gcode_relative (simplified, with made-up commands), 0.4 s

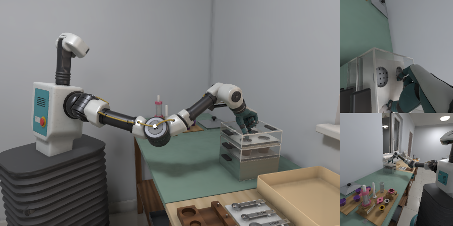R 489 -725 160, 7 -37 -93, 98 18 0, 32, tips 15 14 124, 16 78 125, 6 45 63, -10 43 56, -22 42 51. Base. Camera -504 -1128 521, 74 63 -25, 65 -76 -1

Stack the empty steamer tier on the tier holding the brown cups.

G91 G1 X0.9 Y0.6 Z-6.0 A0.0 B0.0 C0.0 S16.7
